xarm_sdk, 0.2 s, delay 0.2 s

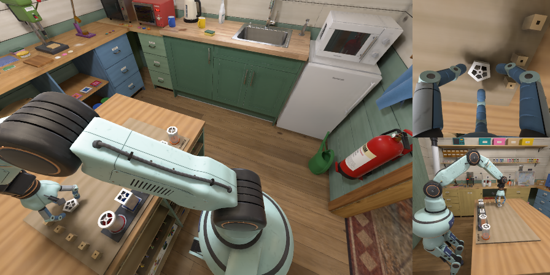R 557 193 50, 0 0 -100, 40 92 0, 62, tips 0 -39 146, 34 19 146, -34 19 146. Base. Camera 2 141 669, 24 -57 -78, -92 -39 0
arm.set_servo_cartesian([557.2, 193.0, 50.4, -179.9, 0.0, 156.5])
arm.set_gripper_position(372)
arm.move_thumb(0.0, -39.3, 146.0)
arm.move_index(34.0, 19.3, 146.4)
arm.move_middle(-33.6, 19.4, 146.3)
base.move(0.0, 0.0, 0.0)

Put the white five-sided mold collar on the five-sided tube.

arm.set_servo_cartesian([557.8, 191.4, 38.8, -180.0, 0.2, 156.3])
arm.set_gripper_position(325)
arm.move_thumb(0.0, -35.3, 146.0)
arm.move_index(30.0, 17.3, 146.4)
arm.move_middle(-29.6, 17.4, 146.3)
base.move(0.0, 0.2, 0.0)
